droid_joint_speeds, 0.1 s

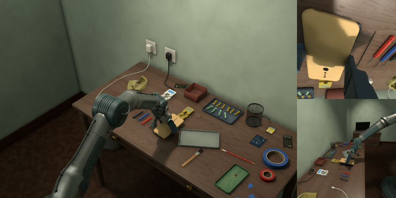R joints -12 53 74 21 27 -2, 788 200 46, 40 25 -88, -1 96 27, 77. Torso joints 86. Camera -220 -743 1295, 55 56 -62, 68 -73 -6

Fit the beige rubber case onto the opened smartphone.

[-0.03, 0.04, -0.01, 0.00, -0.03, 0.02, 0.25, 0.000]
